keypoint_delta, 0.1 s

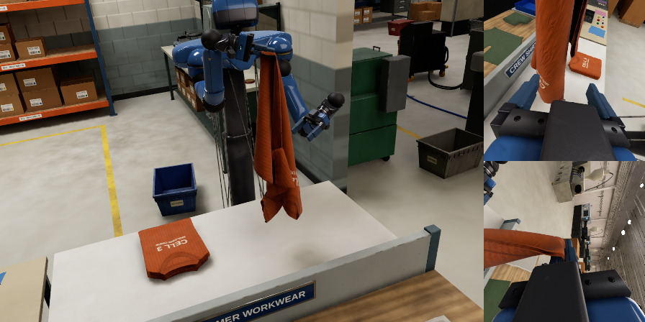R 81 309 1482, 96 26 -14, 26 -97 -4, 7. L 206 696 1614, -75 47 -47, -54 -1 84, 94. Base. Camera 2022, -4 45 89, 100 8 0

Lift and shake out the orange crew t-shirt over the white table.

R500500500502493500498506500 L500500500 B500500500
